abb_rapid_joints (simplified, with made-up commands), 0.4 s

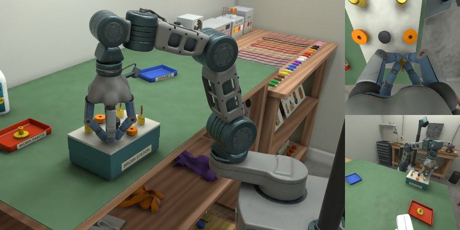R joints 1 -43 12 71 2 98 -75, 499 244 1165, 0 0 -100, -43 90 0, 12, tips 0 -15 156, 16 0 156, 0 16 157, -15 0 157. Torso joints 592. Base. Camera 151 1064 1653, 21 -87 -44, -97 -25 5
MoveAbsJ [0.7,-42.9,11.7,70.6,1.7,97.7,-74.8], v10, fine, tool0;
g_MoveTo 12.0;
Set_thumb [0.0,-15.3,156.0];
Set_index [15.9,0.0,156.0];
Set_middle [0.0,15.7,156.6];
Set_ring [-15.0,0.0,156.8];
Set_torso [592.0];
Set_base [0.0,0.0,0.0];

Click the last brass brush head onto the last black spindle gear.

MoveAbsJ [0.4,-42.5,11.7,69.7,1.4,98.5,-74.6], v10, fine, tool0;
g_MoveTo 0.0;
Set_thumb [0.0,9.0,140.4];
Set_index [-20.0,0.0,129.4];
Set_middle [0.0,-21.3,128.9];
Set_ring [21.6,0.0,129.2];
